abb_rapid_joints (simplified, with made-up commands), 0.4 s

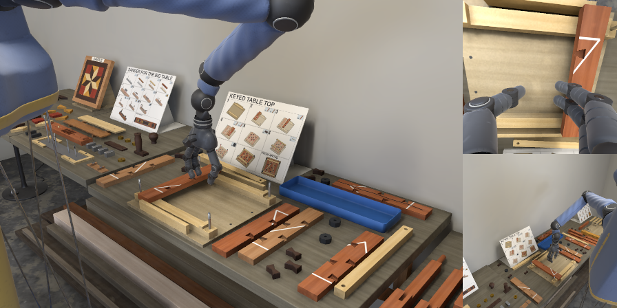R joints 71 75 -109 122 -56 -21 65, 465 -453 107, 2 6 -100, 43 90 6, 54, tips 0 -39 177, 15 38 178, -15 38 179. Torso joints 900. Base. Camera -777 -992 724, 88 31 -37, 32 -95 -2
MoveAbsJ [70.6,75.4,-108.5,121.6,-56.1,-21.5,64.8], v10, fine, tool0;
g_MoveTo 54.4;
Set_thumb [0.0,-39.1,176.7];
Set_index [15.2,37.8,178.4];
Set_middle [-15.2,37.9,178.6];
Set_torso [900.1];
Set_base [0.0,0.0,0.0];

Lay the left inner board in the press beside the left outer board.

MoveAbsJ [68.7,87.1,-109.3,118.1,-48.8,-15.3,49.1], v300, fine, tool0;
g_MoveTo 55.3;
Set_thumb [0.0,-39.6,176.8];
Set_index [15.2,38.3,178.5];
Set_middle [-15.2,38.3,178.7];
Set_torso [901.3];
